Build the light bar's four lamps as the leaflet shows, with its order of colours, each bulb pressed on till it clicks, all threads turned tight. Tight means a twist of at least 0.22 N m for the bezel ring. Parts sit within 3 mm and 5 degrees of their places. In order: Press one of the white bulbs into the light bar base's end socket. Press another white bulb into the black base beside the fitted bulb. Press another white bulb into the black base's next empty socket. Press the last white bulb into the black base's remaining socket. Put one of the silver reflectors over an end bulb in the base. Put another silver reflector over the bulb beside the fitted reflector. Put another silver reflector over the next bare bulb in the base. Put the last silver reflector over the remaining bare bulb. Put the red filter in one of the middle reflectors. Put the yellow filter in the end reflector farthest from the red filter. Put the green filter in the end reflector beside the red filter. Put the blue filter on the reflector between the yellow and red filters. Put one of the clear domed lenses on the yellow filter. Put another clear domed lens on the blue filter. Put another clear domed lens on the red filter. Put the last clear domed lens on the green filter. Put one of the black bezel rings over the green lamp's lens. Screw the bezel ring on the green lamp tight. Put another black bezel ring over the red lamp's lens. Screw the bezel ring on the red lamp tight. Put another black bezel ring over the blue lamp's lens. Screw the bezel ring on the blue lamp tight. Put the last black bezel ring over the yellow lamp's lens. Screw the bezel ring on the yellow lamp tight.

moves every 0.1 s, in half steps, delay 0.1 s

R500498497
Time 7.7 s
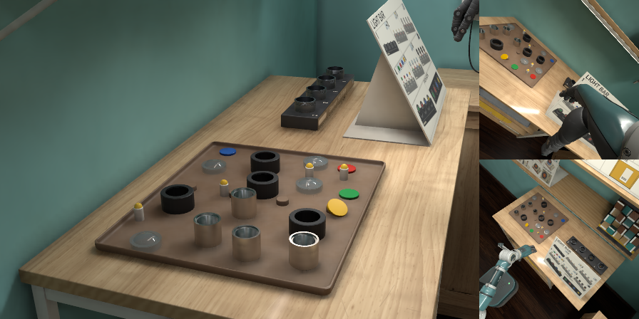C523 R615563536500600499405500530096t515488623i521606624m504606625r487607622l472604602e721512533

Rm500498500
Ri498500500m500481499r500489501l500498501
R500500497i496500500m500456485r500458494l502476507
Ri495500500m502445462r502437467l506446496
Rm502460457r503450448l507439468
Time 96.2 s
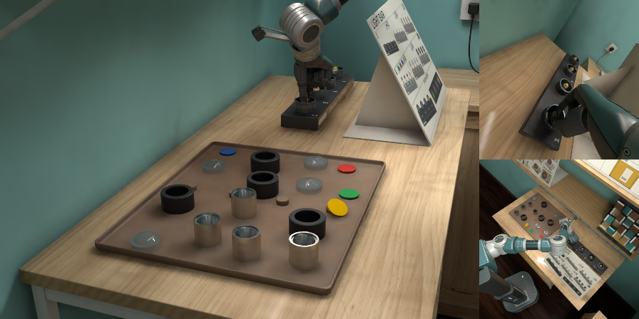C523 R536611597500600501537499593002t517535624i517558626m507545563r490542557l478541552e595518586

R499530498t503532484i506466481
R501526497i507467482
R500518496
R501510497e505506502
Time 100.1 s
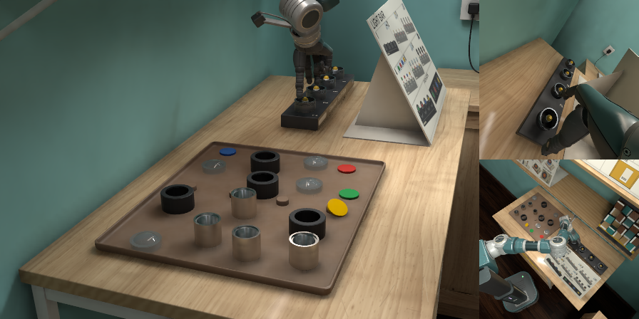C523 R535602596500600500534500594096t515490623i524604625m506606625r490541566l479539560e599515587

R479472433500468500500t500516501i500489500m500488500
R474482409500468500500t500511500i500493499m500488500e474502491
R465492395500466500500t500510499i500492499m500488500e462512488
R464498391500466500500t500507500i500488500m500488500
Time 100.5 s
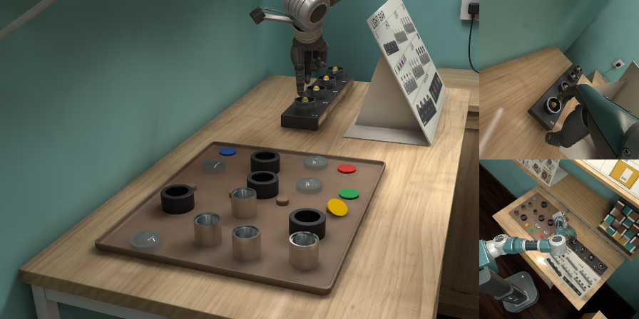C523 R530598580500600500510500599068t515508624i524591625m506590625r490541566l479539560e596514586

R466502392500468500500t500506500i500498500m500498500
R468502392500468500500t501517498i500495500m500495499r500500499l500500498
R470504391500468500500t500501500i500496500m500496500r500499501l500499500
R474504389500468500500t501508499i500492499m500493499r500500499l500500499
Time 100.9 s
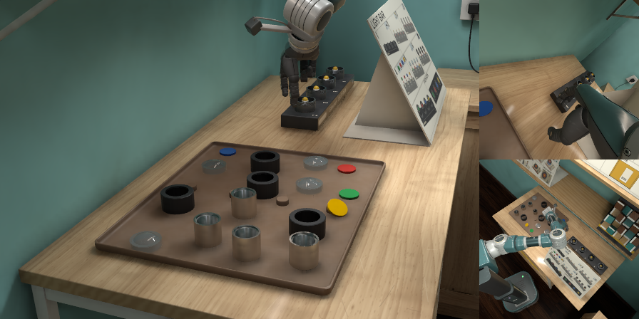C523 R523598558500600501487499599047t515520624i524582625m506582625r490540565l479539559e585517581

R476504390498468501500t500493501i500498500m500498501r500500501l500500501e444524467
R479504391498468501500e445526463
R483504390500468500500e443524459
R485504389500468500500e443526455
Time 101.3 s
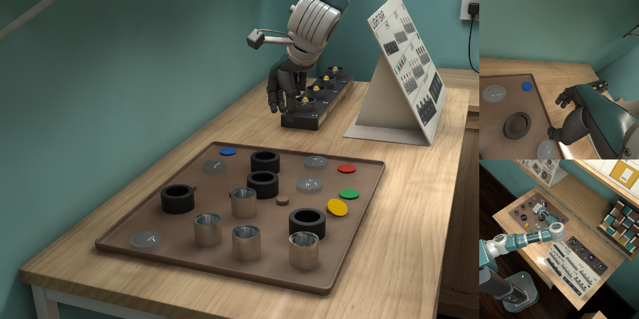C523 R518600535501600500464500593051t515514624i524580625m506580626r490540566l479539559e573521573

R487502390498468501500
R492504390498468501500
R495504389501468502500
R497504388501468502500
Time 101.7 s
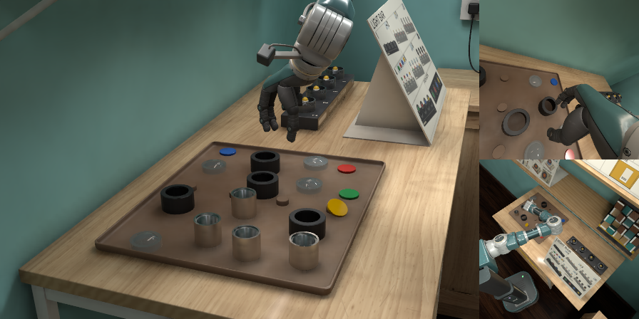C523 R516601512500600500444500583051t515514625i524580625m506580626r490540566l479539560e562526563

R500504389500468500500
R502504390498468501500
R505504391498466501500
R507504390500468500500
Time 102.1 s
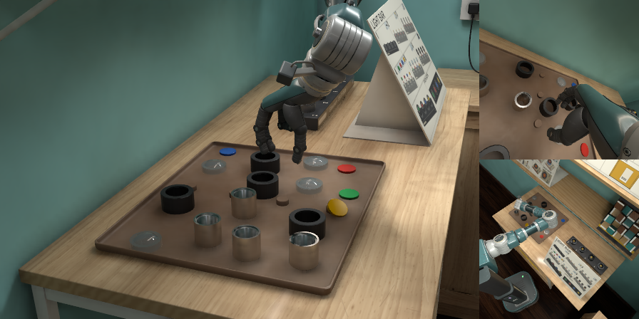C523 R515602488500600500426500567051t515514625i524580625m506580626r490540566l479539560e552531549

R511502390500468500500
R513502390500468500500
R516504391498468501500
R517508393498468501500e478514424
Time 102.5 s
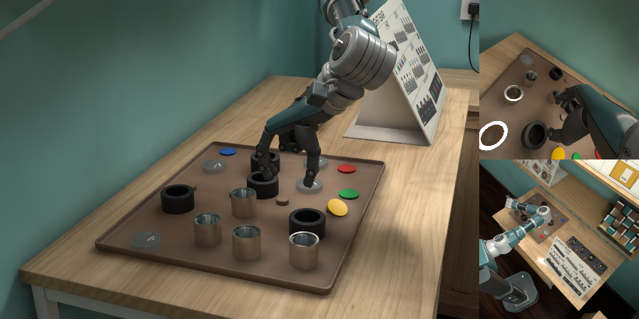C523 R518603465500600500413500548051t515514625i524580625m506580626r490540566l479539560e546536534

R516514397498468501500e482512429
R515520404500468500500e487516436
R511528430500474500500e493516449
R508530457498482501500
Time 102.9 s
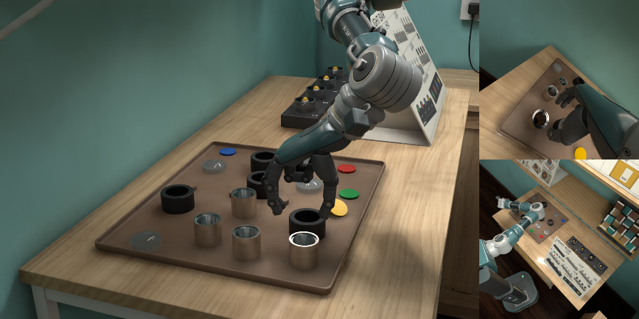C523 R520607446501600501404500528052t515514625i524580625m506580626r490540566l479539560e543539520

R505518482498490501500
R505506496
hold
hold
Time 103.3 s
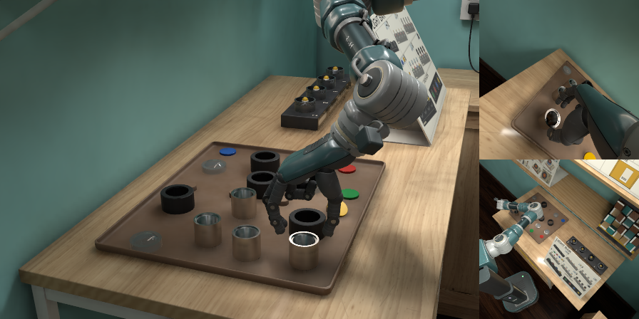C523 R520610443500600500403500524052t515514625i524580625m506580626r490540566l479539560e543540518

hold
hold
R503498503
hold
R503498503
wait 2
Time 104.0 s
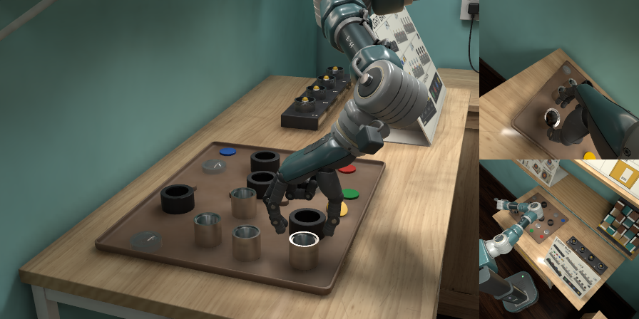C523 R521610444500600500403500524052t515514625i524580625m506580626r490540566l479539560e543540519

R502506504
R501512506
R501520506
R501524502
R502522499
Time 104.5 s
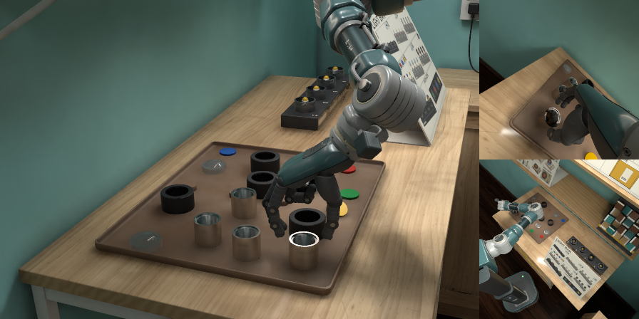C523 R520613445500600500403500524052t515514625i524580625m506580626r490540566l479539560e543541519

R502516499
R503508501
hold
hold
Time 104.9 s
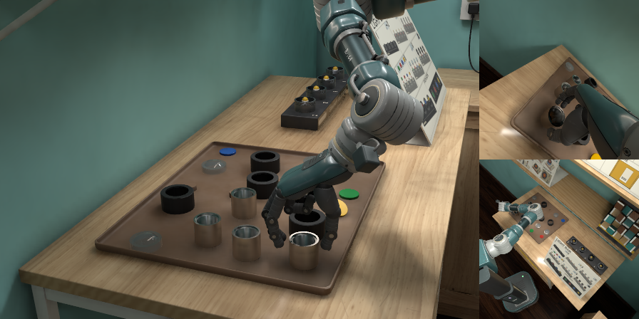C523 R520616445500600500403500524052t515514625i524580625m506580626r490540566l479539560e543542518

hold
Rt500505500i500495500m500495500
hold
Rt500505500i500495500m500495500
Rt500504500i500495500m500494500
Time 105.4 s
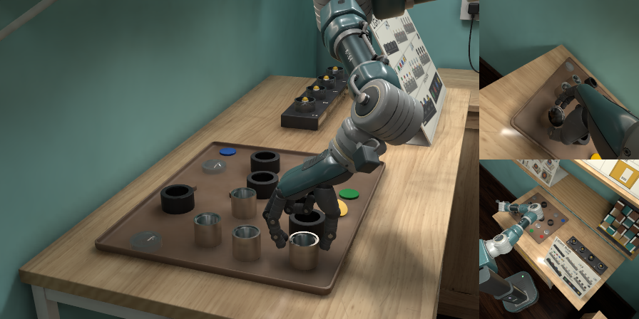C523 R520616445500600500403500524044t515517625i524576625m506576626r490540566l479539560e543542518

Rt500504500i500495500m501495500
Rt500499500i500495500m501494500
Rt500503499i500498499m500498499
Rt500510498i499496499m500496498r500500498l500500499
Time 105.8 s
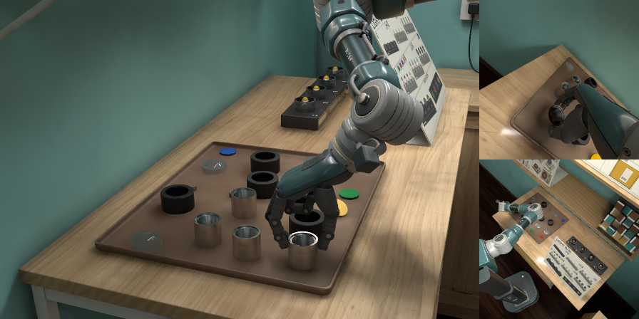C523 R520616445500600500403500524039t515517625i524572626m507571626r490540566l479539560e543542518

Rt501519497i499495499m499495498r500500497l501500497
Rt502519496i499492499m500493498
Ri499491498m500492497r500500497l501501497
Ri499489498m500491497r500500497
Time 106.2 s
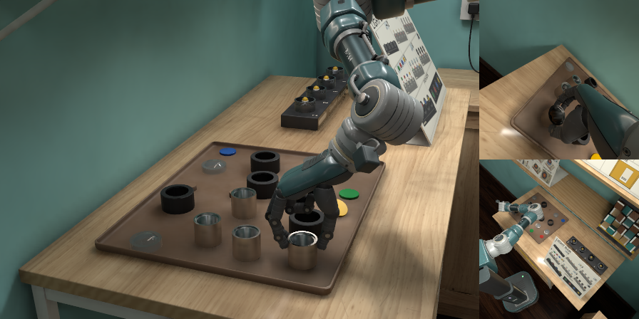C523 R520616445500600500403500524036t515521624i524573626m506571625r490540563l479539557e543542518

Rl500500498
Ri499490498r500500497l500500498
hold
R504490500t501518496r500500497l500501498
R503474503500504500500
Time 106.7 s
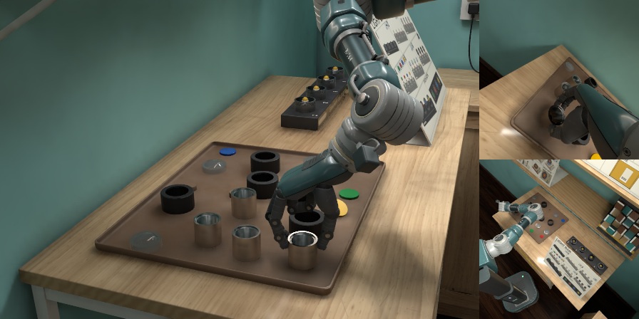C523 R520616445500600500403500524036t516521624i524572625m506570625r491540559l479540554e543542518

R503454518500510500500
R504438540500520500500r499501499l500501498
R506436565500526500500
R506446585500528500500
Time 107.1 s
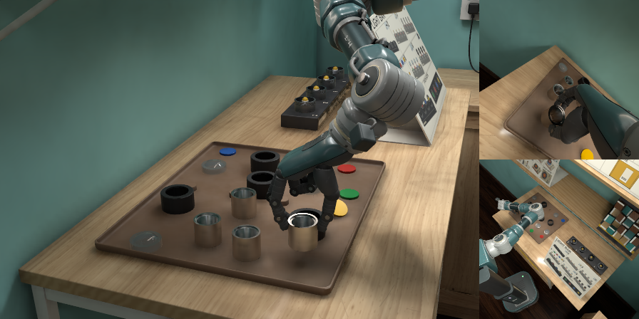C523 R520607450500600500406500534036t515521624i524572625m506570625r490541557l479541552e544538525

R506460600500528500500r500501499
R507470606500528500500
R508478608500528500500
R508484608502528499500m500492498r500502499
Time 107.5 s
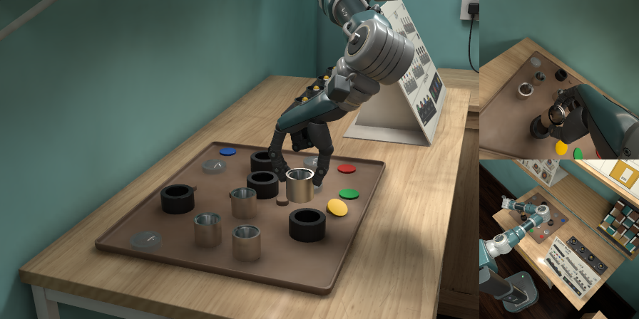C523 R521599471500600499414500552036t515521624i524572625m506570625r490542556l478541551e549533542

R508490608502528499500
R508494610502528499500
R507494611500528500500
R508496610500528500500
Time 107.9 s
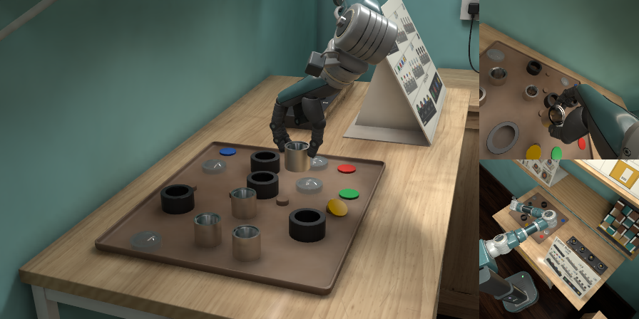C523 R522597494500600500427500568036t515521624i524572625m506570625r490543556l478541551e558528558

R508498610500528500500e554478568
R510498609502528499500
R512498608500528500500
R515500611502528499500
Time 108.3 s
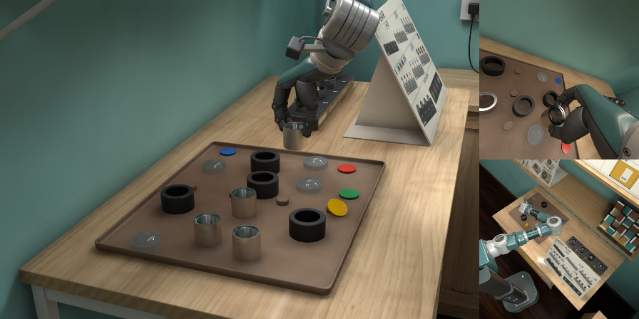C523 R523596516500600500442501581036t515521624i524572625m506570625r490543556l478541551e570523571

R517498608502528499500
R518498608501528502500
R520498607501528502500
R523500608500528500500e565482535
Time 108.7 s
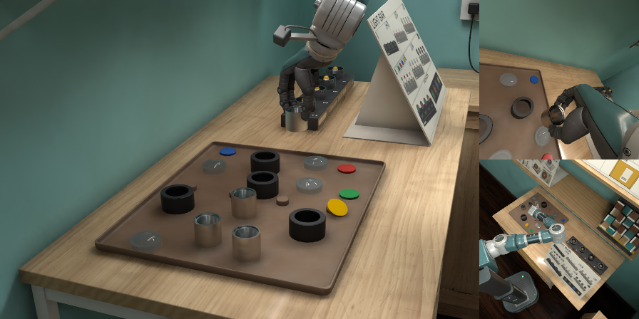C523 R526597539500600500460500591036t515521624i524572625m506570625r490543556l478541551e583517580

R525500607502528499500e564486533
R524498605500528500500e562488528
R526498604500528500500t503518496
R526500604500528500500
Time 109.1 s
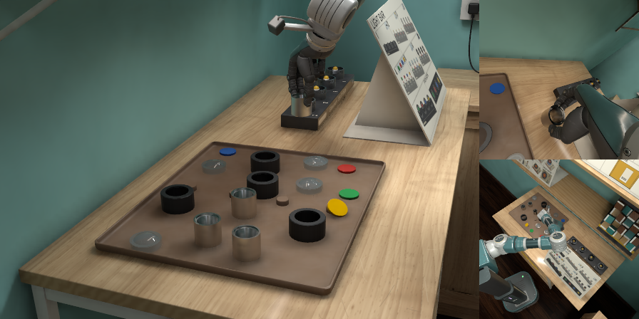C523 R531596562500600499479500598036t515521624i524572625m506570625r490543556l478541551e597514586

R528500605502528499500
R528498605502528499500e544492511
R529498603502528499500e542496510
R529498603500528500500e537504510
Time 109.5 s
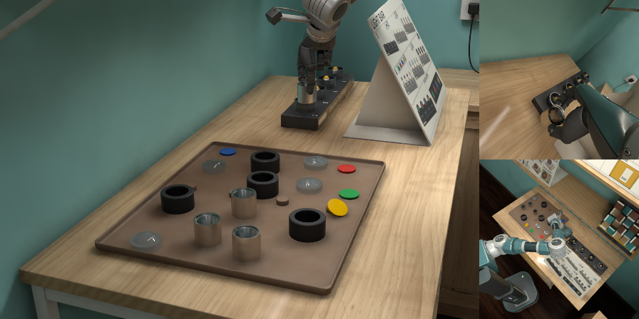C523 R536597585500600500499500600036t516521624i524572625m506570625r490543556l478541551e607512589

R531498602500528500500
R531500602500528500500
R533500601502526499500
R533498601502528499500t501518496
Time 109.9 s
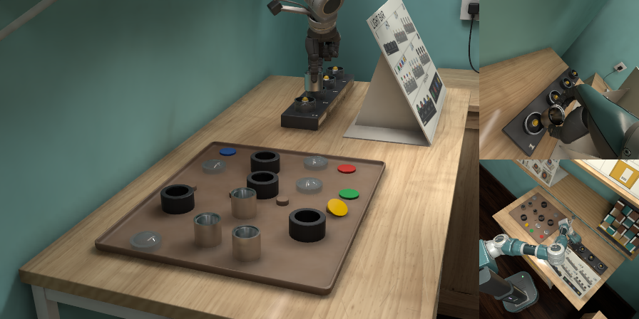C523 R542597607500600499519501598036t516521624i524572625m506570625r490543556l478541551e614512590

R535498600503528501500
R535498600501528502500
R536498602500528500500
R535498600502528499500e490528502
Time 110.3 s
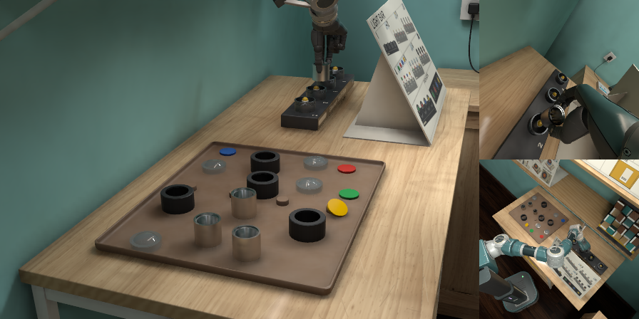C523 R550597629500600499538501592036t516521624i524572625m506570625r490543556l478541551e616514591

R536500598502528499500
R539500599502528499500
R536500598502528499500
R534502594502526499500
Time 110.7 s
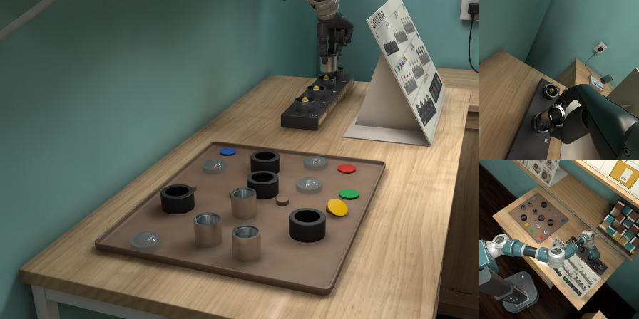C523 R557597651500600500556500583036t516521624i524572625m506570625r490543556l478541551e612520591

R530508579502524499500
R523514558503520501500
R514512533503512501500t500518496
hold
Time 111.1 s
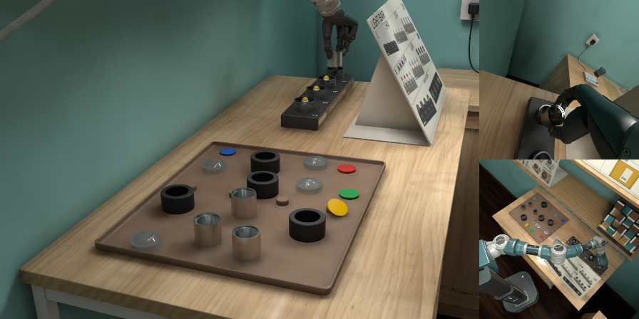C523 R562599667500600500569501572036t516521624i524572625m506570625r490543556l478541551e603529589

hold
R502498495
hold
hold
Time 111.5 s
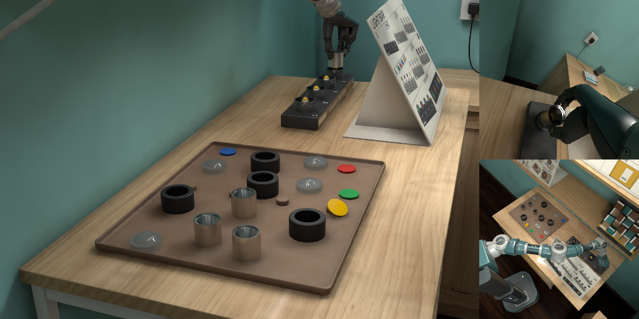C523 R563600668500600500569500572036t515521624i524572625m506570625r490543556l478541551e602530589

R505502491500500515500
R509502490500500530500
R518502492500502530500
R515504494500500524500
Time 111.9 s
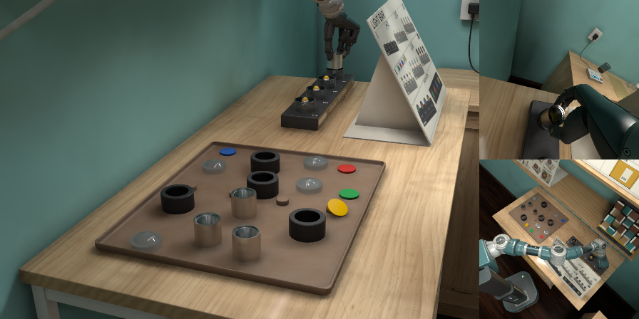C523 R563600667487599500569509572036t515521624i524572625m506570625r490543556l478541551e613527592

R511504495
R507502495
R500500496500500489500
R494502496499500478500
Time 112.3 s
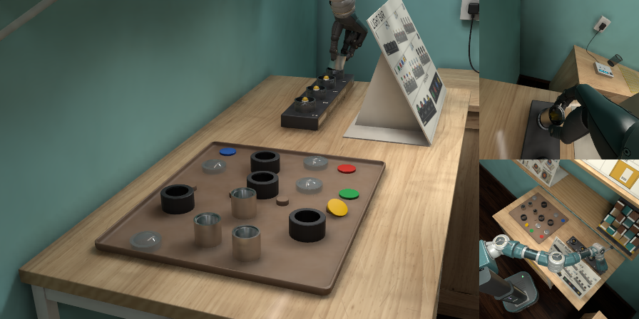C523 R565601667480598500568514572036t515521624i524572625m506570625r490543556l478541551e616528592

R489506496501500471500
R487508495501500471500
R491504495500500480500
hold
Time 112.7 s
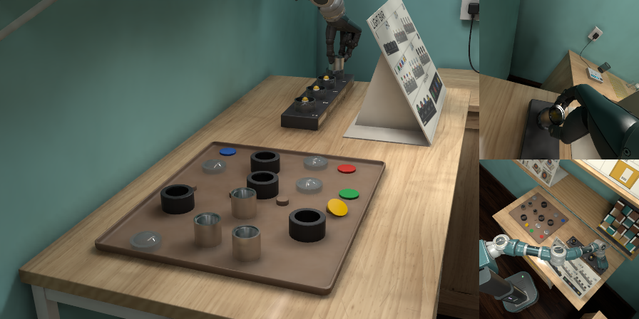C523 R563603667499600500569501572035t515521624i524572625m506570625r490543556l478541551e602532589

hold
hold
hold
R502498495t503518497i498490498
